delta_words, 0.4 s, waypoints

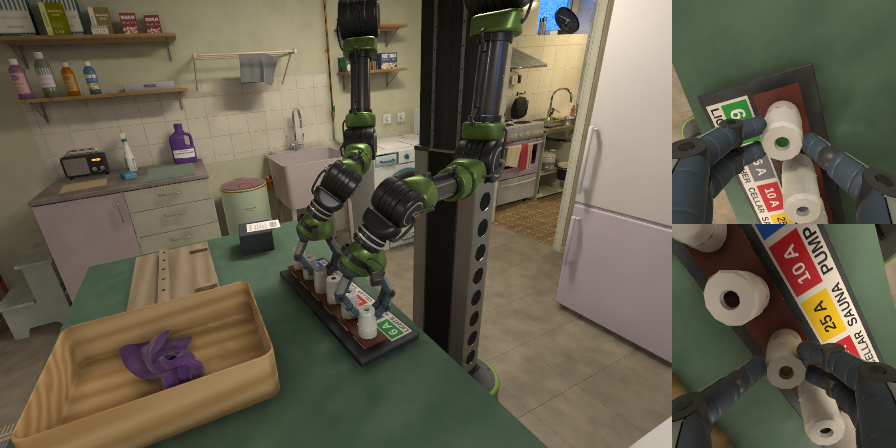R -72 436 774, 1 100 0, 100 -1 6, 27, tips 0 -23 144, 12 19 145, -12 24 146. L 29 436 594, 1 100 0, -99 1 -15, 28, tips 0 23 145, 12 -23 146, -12 -22 146. Base. Camera 529, -3 38 93, 100 7 0

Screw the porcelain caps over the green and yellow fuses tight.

R up 3 near 2 cw 12 open 4t500497501i500503500m500502499 L up 2 near 1 cw 4 open 4t500503500i500498500m500498500 B500500500
